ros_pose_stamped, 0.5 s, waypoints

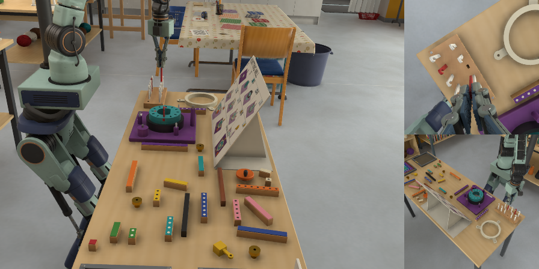R 339 275 174, 1 0 -100, 96 -28 1, 4. Base. Camera 488 -1375 686, 2 89 -46, 100 0 4
pose: {position: {x: 0.3390, y: 0.2755, z: 0.1737}, orientation: {x: 0.800, y: 0.600, z: 0.003, w: 0.002}}
gripper: {position: 0.0038}
base: {forward: 0.0000, left: 0.0000, turn_left: 0.000}

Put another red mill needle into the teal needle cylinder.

pose: {position: {x: 0.3340, y: 0.1425, z: 0.1922}, orientation: {x: 0.939, y: 0.343, z: -0.001, w: 0.002}}
gripper: {position: 0.0000}
base: {forward: -0.0001, left: -0.0002, turn_left: 0.000}
